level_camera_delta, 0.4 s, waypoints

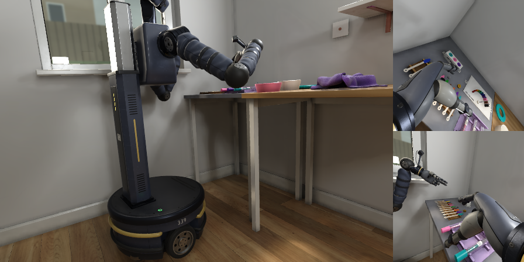R 212 -127 1335, -49 65 58, 25 -54 81, 96, tips 15 -12 123, 24 105 124, 6 106 125, -10 40 66, -22 39 60. L 100 -191 1657, 89 32 -33, -24 -30 -92, 96, tips 15 12 123, 24 -105 124, 6 -106 125, -10 -40 66, -21 -39 60. Base. Camera 807, -1 17 98, 100 6 0

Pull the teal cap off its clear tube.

R494509504492472466500t500500500i500500500m499500500r500500500l501500500 L500500500t500500500i500500500m500500500r500500500l500500500
